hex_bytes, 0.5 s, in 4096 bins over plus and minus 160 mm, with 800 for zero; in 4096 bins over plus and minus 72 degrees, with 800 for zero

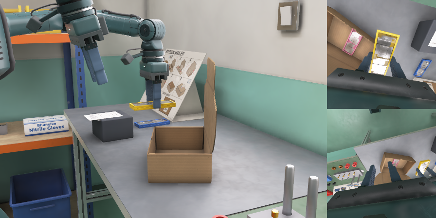R -135 92 713, 24 96 12, -39 -2 92, 36. L -33 209 1008, 0 100 -1, -37 1 93, 49. Base. Camera 358, 0 22 97, 100 1 0

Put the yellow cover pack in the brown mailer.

800800800800800800ACB800800800800800800ACD7D993D755
